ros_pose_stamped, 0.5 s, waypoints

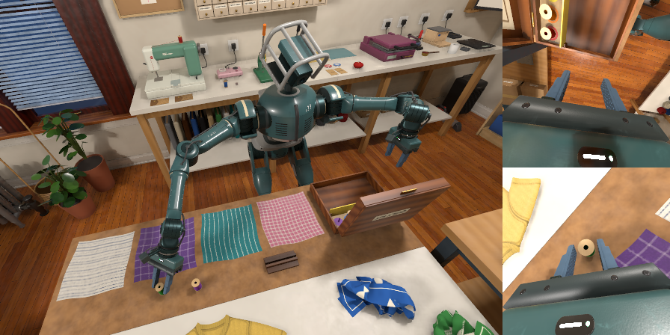R 606 -653 37, 51 -40 -76, -62 -79 -1, 40. L 419 313 201, -1 0 -100, -100 0 1, 59. Base. Camera 979 -374 864, -71 13 -69, 24 97 -6
right_pose: {position: {x: 0.6063, y: -0.6527, z: 0.0367}, orientation: {x: 0.886, y: -0.309, z: 0.327, w: 0.110}}
right_gripper: {position: 0.0396}
left_pose: {position: {x: 0.4187, y: 0.3134, z: 0.2011}, orientation: {x: 0.705, y: -0.709, z: -0.004, w: 0.001}}
left_gripper: {position: 0.0586}
base: {forward: 0.0000, left: 0.0000, turn_left: 0.000}

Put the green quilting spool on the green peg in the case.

right_pose: {position: {x: 0.6085, y: -0.6548, z: 0.0301}, orientation: {x: 0.886, y: -0.309, z: 0.328, w: 0.111}}
right_gripper: {position: 0.0356}
left_pose: {position: {x: 0.4186, y: 0.3134, z: 0.2011}, orientation: {x: 0.705, y: -0.709, z: -0.003, w: 0.002}}
base: {forward: 0.0000, left: 0.0002, turn_left: 0.000}
